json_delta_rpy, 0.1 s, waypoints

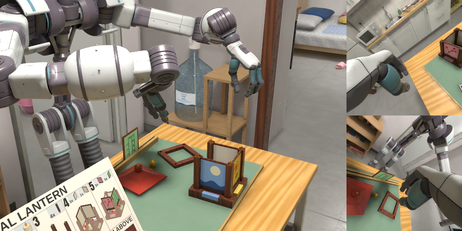R 609 -125 210, 9 34 -94, -92 38 4, 18, tips 21 39 153, 34 77 155, 9 77 155. L 741 181 231, -1 0 -100, -100 0 1, 26, tips 21 -35 153, 33 -81 155, 9 -81 154. Base. Camera 1347 -1025 734, -55 72 -41, 80 60 -1

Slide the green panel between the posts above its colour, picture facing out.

{"right": {"position": {"x": -56.5, "y": -12.0, "z": -20.7}, "rotation": {"roll": -0.5, "pitch": 0.8, "yaw": 13.7}, "grip": 0.14, "thumb": {"thumb_x": 0.1, "thumb_y": -0.2, "thumb_z": 0.0}, "index": {"index_x": -0.7, "index_y": -1.2, "index_z": 0.2}, "middle": {"middle_x": 0.0, "middle_y": 0.1, "middle_z": 0.0}}, "left": {"position": {"x": -0.2, "y": 0.0, "z": 0.7}, "thumb": {"thumb_x": 0.1, "thumb_y": 0.3, "thumb_z": 0.0}, "index": {"index_x": 0.0, "index_y": -0.1, "index_z": 0.0}, "middle": {"middle_x": 0.0, "middle_y": -0.1, "middle_z": 0.0}}, "base": {"forward": 0.0, "left": -0.2, "turn_left": 0.0}}
